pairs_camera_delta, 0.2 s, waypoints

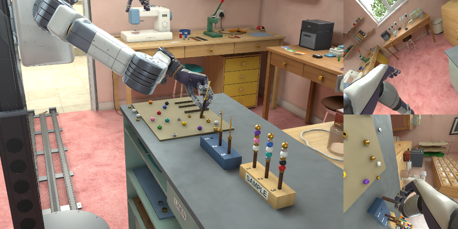R 111 -35 1335, 27 87 -41, 94 -13 32, 3, tips 16 37 124, 24 54 126, 6 56 125, -10 41 60, -21 40 55. L -164 -511 1834, 0 93 37, -79 22 -57, 96, tips 15 12 123, 21 -106 124, 4 -106 125, -13 -107 122, -28 -104 102. Base. Camera 591, 0 -93 -37

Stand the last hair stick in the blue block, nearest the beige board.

R: position x=+11 y=+14 z=-44 rotation rx=-10.0 ry=+1.8 rz=-3.1 grip=-3 thumb thumb_x=+1 thumb_y=+6 thumb_z=-2 index index_x=-1 index_y=-4 index_z=-1 middle middle_x=+0 middle_y=-3 middle_z=-1 ring ring_x=+0 ring_y=+0 ring_z=+0 little little_x=+0 little_y=+0 little_z=+0 | L: position x=+0 y=+0 z=+0 | base forward=+0 left=+0 turn_left=+0.0
